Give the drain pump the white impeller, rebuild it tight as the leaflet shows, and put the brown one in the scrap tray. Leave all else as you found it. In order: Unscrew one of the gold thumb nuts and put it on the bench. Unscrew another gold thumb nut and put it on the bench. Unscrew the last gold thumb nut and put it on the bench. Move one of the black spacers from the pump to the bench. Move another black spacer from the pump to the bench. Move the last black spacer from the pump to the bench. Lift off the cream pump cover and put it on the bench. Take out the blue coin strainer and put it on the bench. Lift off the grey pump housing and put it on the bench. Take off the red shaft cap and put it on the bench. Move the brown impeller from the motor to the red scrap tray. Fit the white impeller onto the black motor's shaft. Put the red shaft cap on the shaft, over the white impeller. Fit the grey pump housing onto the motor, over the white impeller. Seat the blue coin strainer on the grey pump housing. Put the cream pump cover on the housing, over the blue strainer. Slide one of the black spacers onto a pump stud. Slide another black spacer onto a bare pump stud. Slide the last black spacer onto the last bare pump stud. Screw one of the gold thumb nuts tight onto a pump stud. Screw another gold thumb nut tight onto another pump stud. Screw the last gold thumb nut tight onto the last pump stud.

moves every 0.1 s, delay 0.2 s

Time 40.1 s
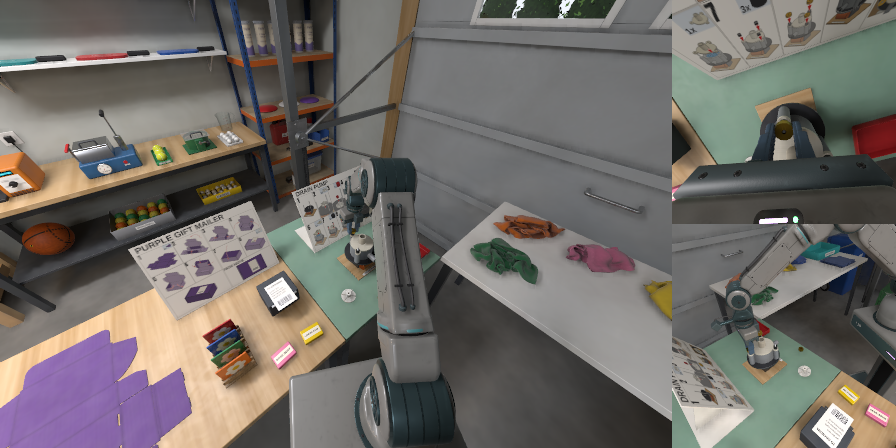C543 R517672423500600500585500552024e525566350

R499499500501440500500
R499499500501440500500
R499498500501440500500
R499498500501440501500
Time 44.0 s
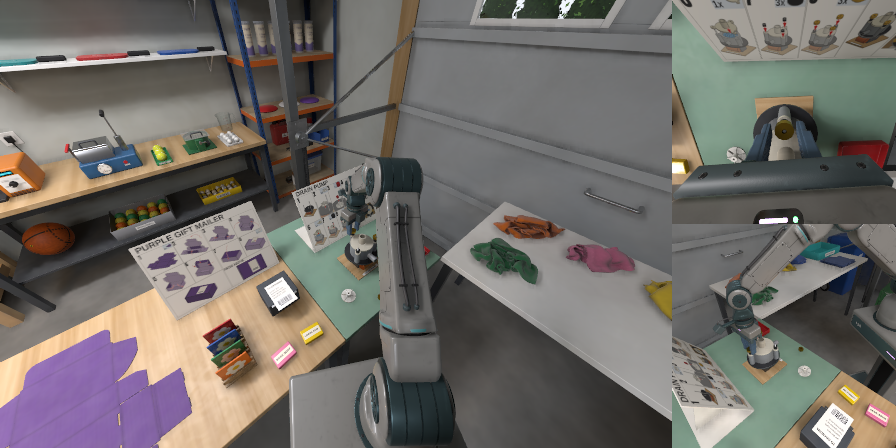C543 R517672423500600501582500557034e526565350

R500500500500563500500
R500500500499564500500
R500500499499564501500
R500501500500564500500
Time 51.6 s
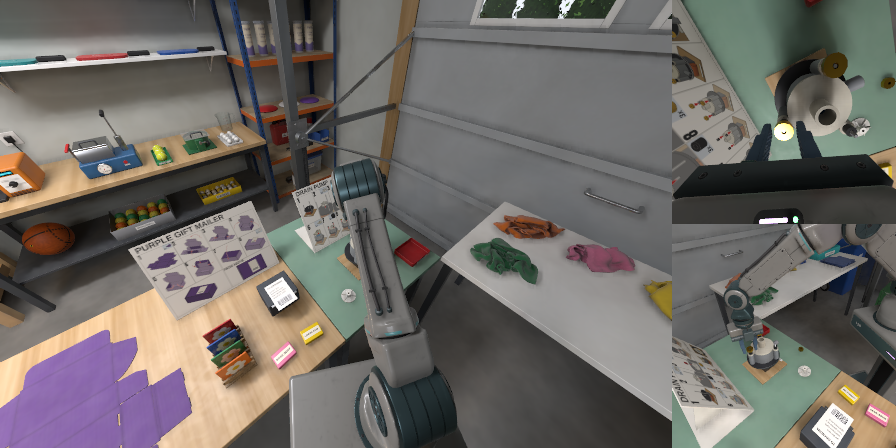C543 R517672423499600501521501402034e509567349

R500500500500561500500
R500500500500541500500
R500500500500518500466
hold
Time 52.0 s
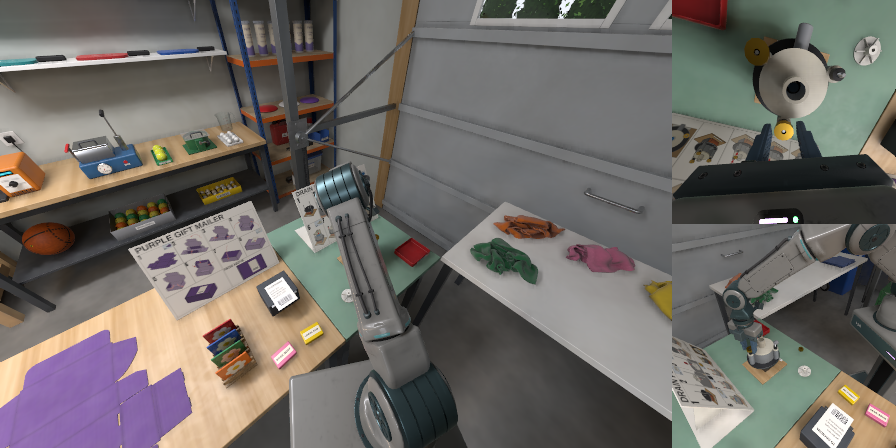C543 R517672423500600500438500422034e501570348

hold
hold
R500500500500497500500
R500500500500477500500
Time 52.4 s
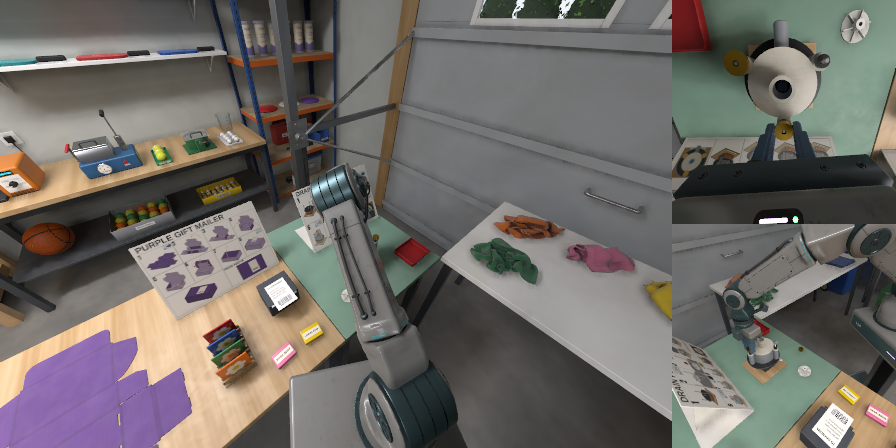C543 R517672423500600500426500433024e499571349

R500500500500454500500
R500499500500440500500
R500499500501437500500
R500499500501436500500
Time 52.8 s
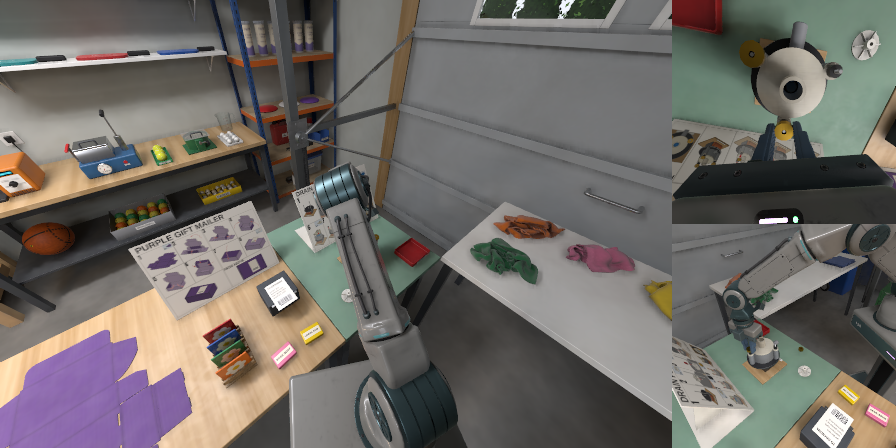C543 R517672423500600500450500413024e502570349

R500499500501436500500
R500499499500436500500
R500499499500436500500
R500499499501436500500
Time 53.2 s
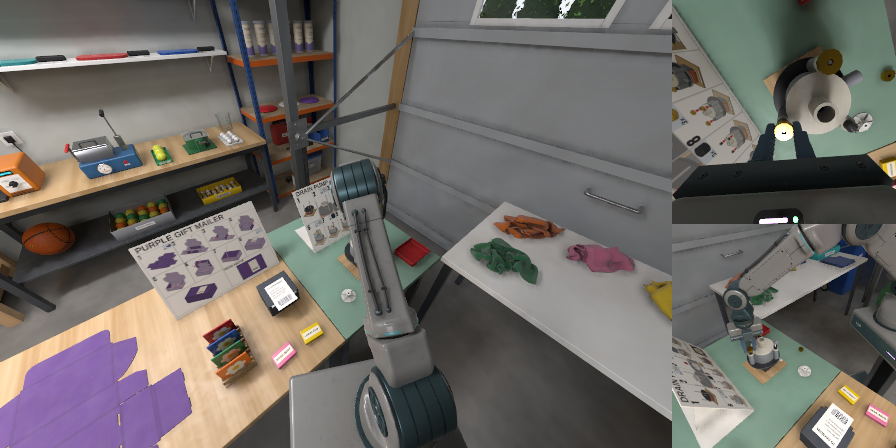C543 R517672423500600500536500407024e510567349

R500499499501436500500
R500499499500436500500
R500499499500437500500
R500499499500437500500
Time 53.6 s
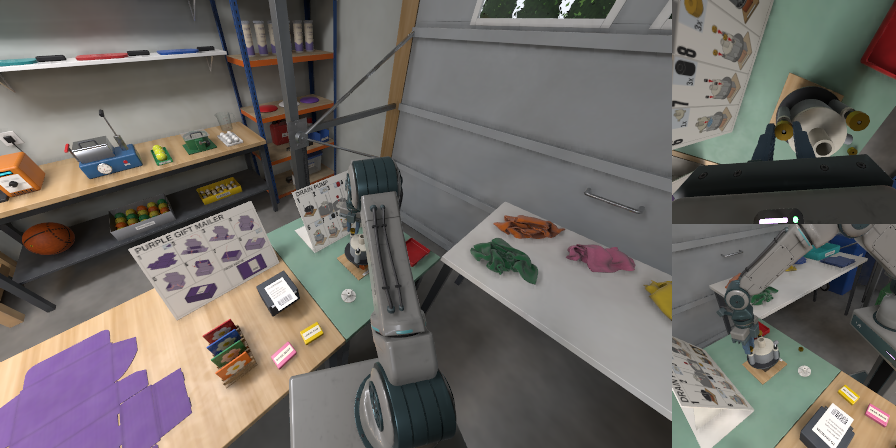C543 R517672423500600501595500470024e518565349

R500499499500436500500
R500498499500436500500
R500498499501436500500
R500498500501436500500
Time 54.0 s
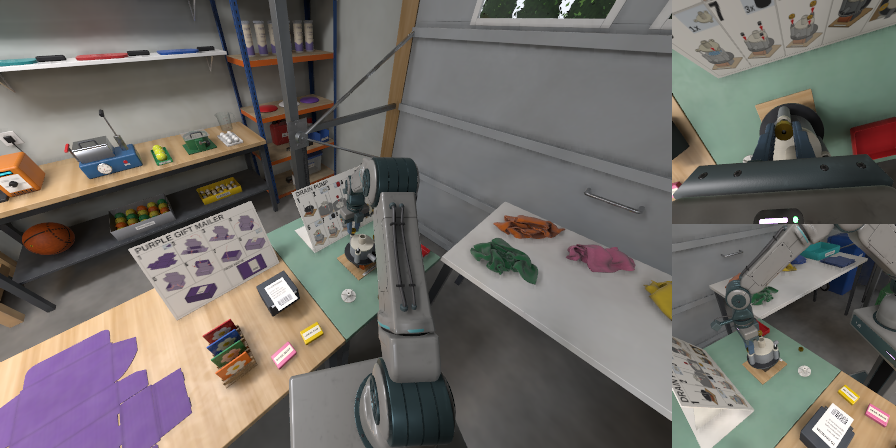C543 R517672423500600501583500556024e527565350

R500498500501436500500
R500498500501437500500
R500498500501437500500
R500498500501436500500
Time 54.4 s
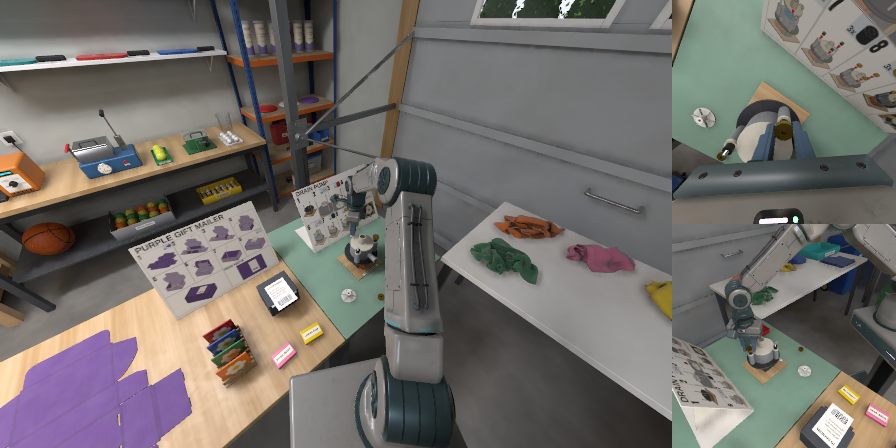C543 R517672423500600500508500600024e535567351

R500498500501436500500
R500498500502436500500
R500498500502439501500
R500498500501459501500
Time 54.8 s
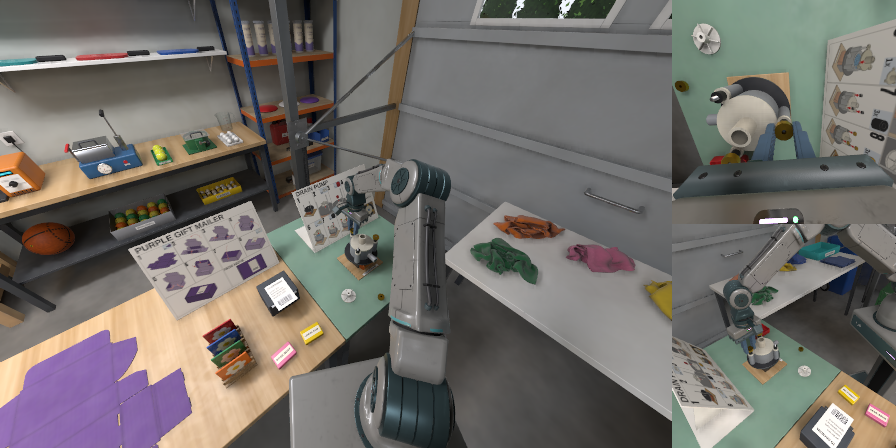C543 R517672423500600500427500569024e543570352

R500498500500482501500
hold
hold
R500500500500500500500
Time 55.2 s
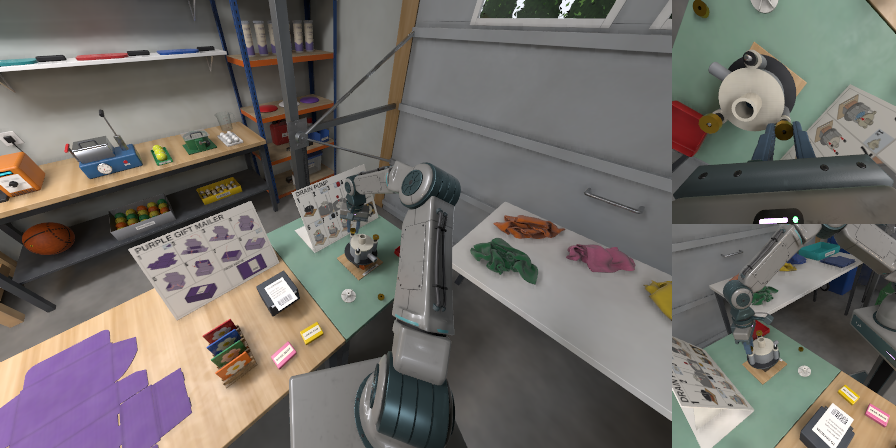C543 R517672423500600500401500516024e548572352

hold
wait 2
R500500500500500500510
hold
hold
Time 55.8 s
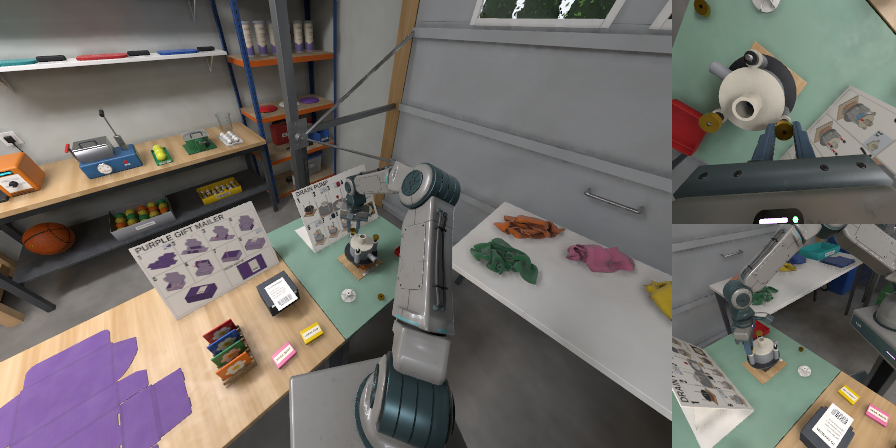C543 R517672423500600500401500516024e548572353

hold
R500500499500501500500
R500499499500518501500
R500498500500541501500
R500498500500557500500
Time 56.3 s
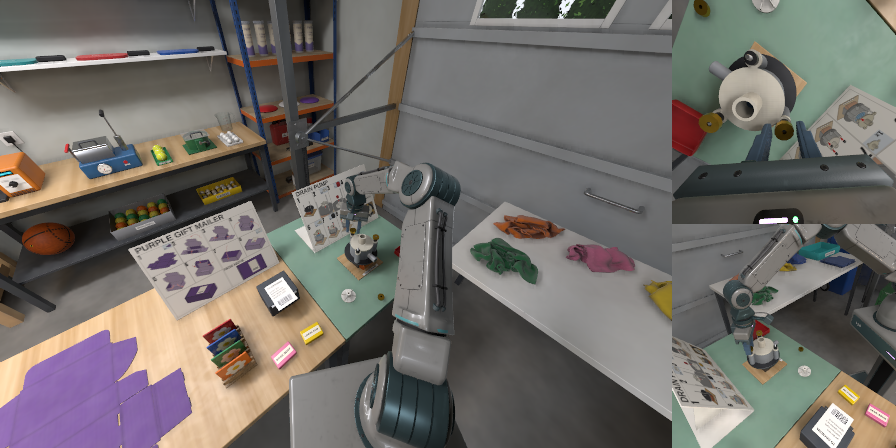C543 R517672423500600500402500518034e548572352

R499499500499562500500
R499500500499562500500
R500500500499562500500
R500500500499562500500
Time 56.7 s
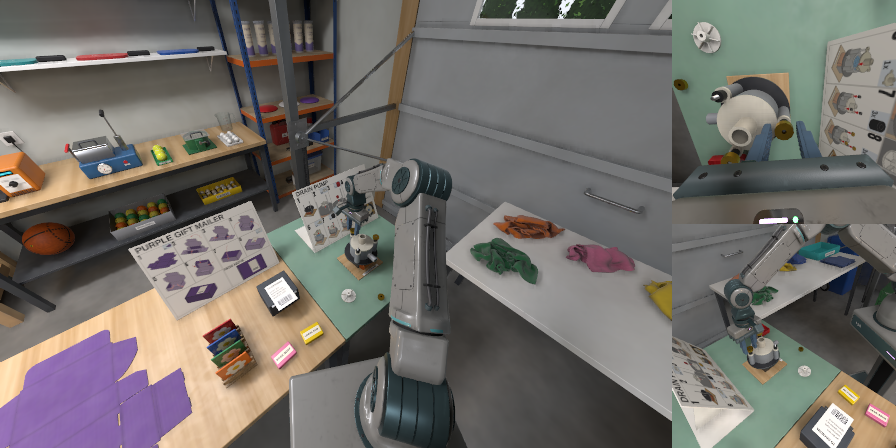C543 R517672423499600500443499582034e542569352

R500500500499562500500
R501500500500562500500
R500500500500562500500
R500500499499562500500
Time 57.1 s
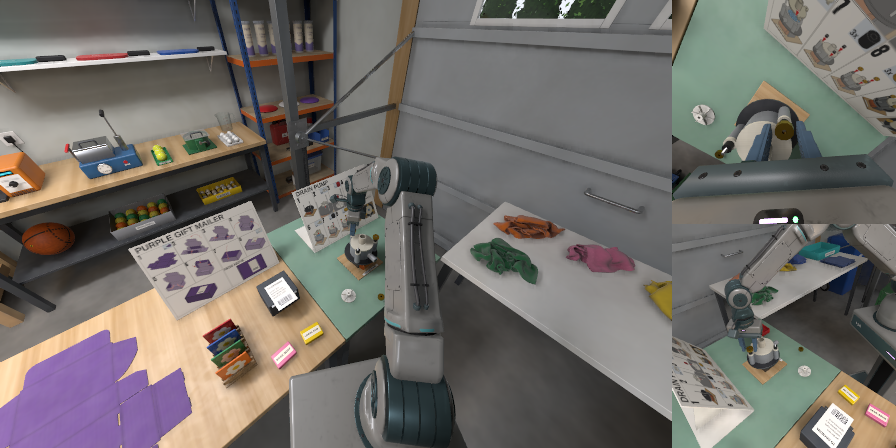C543 R517672423500600500526500597034e534567351

R500500500499562500500
R500500500499562500500
R500500500500562500500
R500500500500562500500
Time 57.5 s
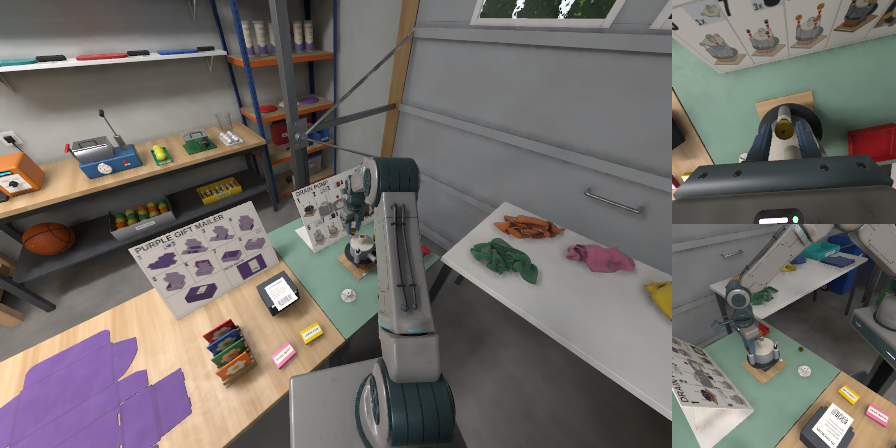C543 R517672423500600501591500542034e526565350

R500500500499562500500
R500500500499562501500
R500500500500561501500
R501500500500544500500
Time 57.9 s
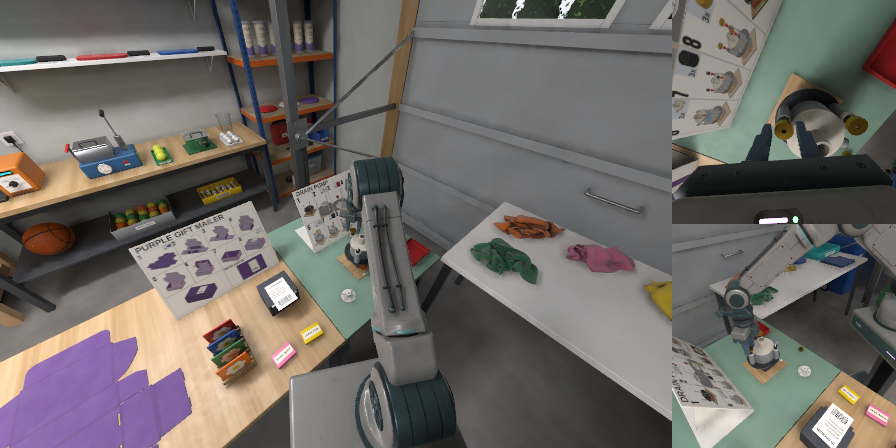C543 R517671423500600500590500457034e518565350

R500500500500521500466
hold
hold
hold
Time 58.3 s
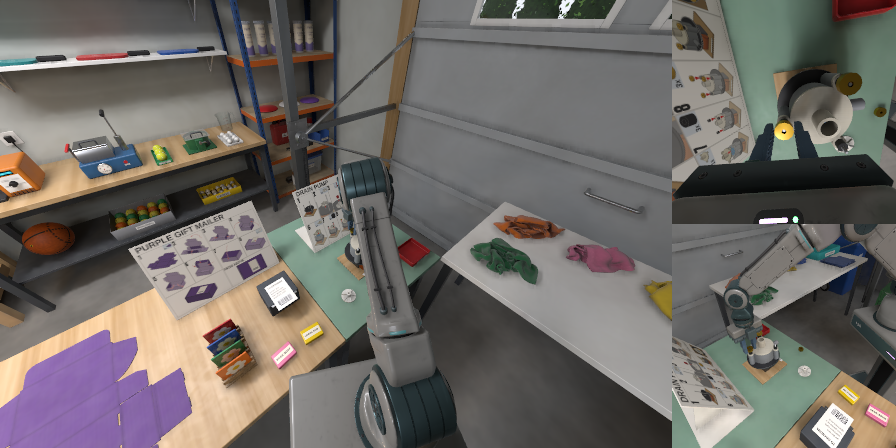C543 R517672423499600501558501418025e512566349

R500500500500499500500
R500500500500483500500
R500500500500459500500
R500499500500443500500
R500499500501438500500
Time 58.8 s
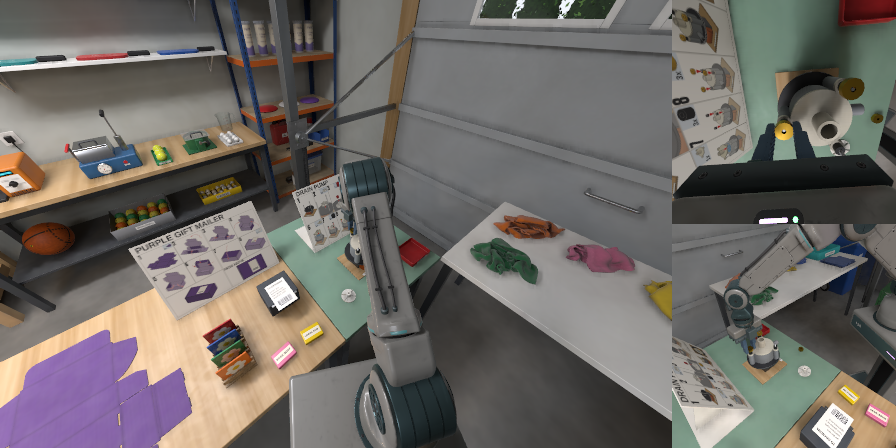C543 R517672423500600500570501428024e513566349

R500499500501438500500
R500499500501438500500
R500498500501438500500
R500498500501438500500
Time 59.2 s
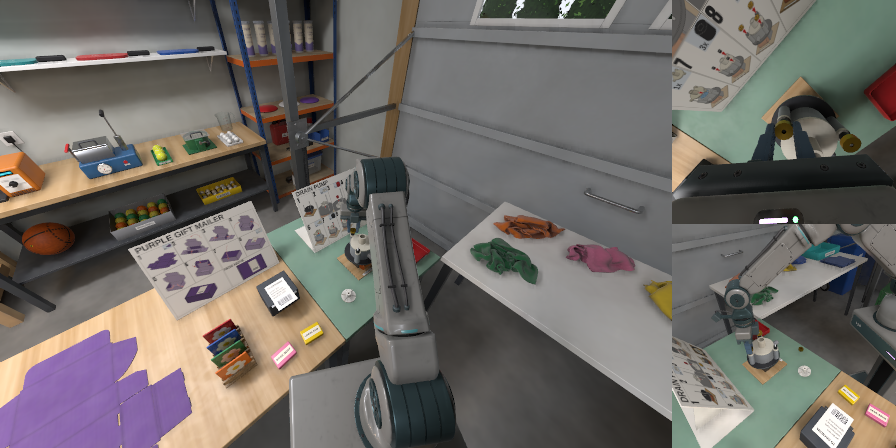C543 R517672423500600500600500506024e521565350

R500498500501438500500
R500498500501438500500
R500497500501438500500
R500497500501438500500
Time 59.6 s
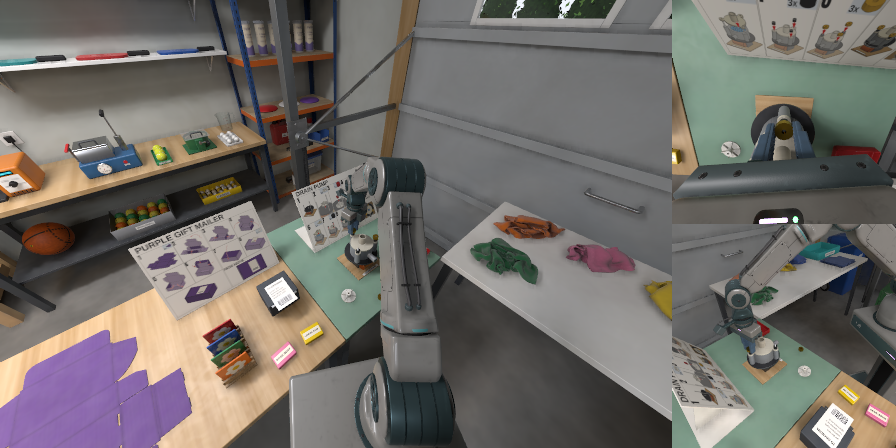C543 R517672423500600500559500581024e529566350

R500497500501438500500
R500497500502438501500
R500496500502438501500
R500496500501438501500
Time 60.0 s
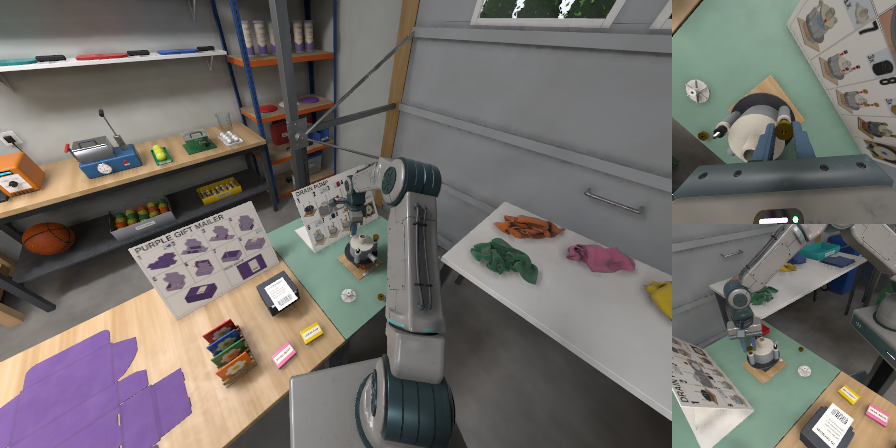C543 R517672423500600500476501597024e536567351

R500499499501438500500
R500501500501439500500
R500500499501455500500
R500500499500479500500
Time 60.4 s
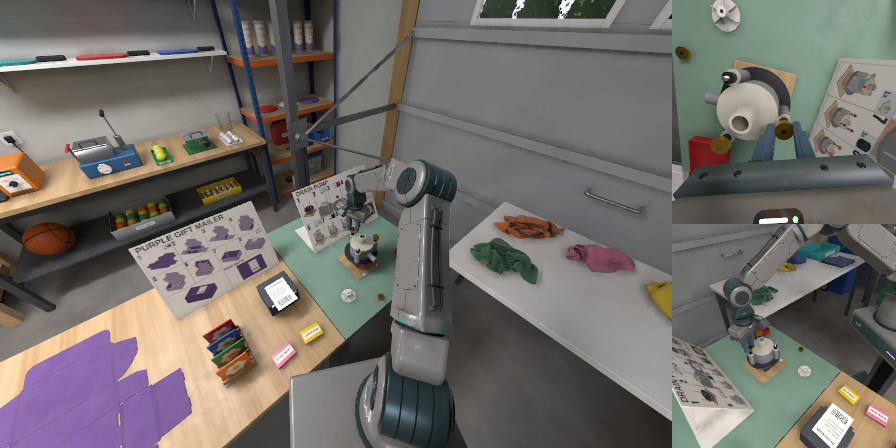C543 R517671423500600501410499544024e545569351

R500500500500495500500
hold
hold
R500492500
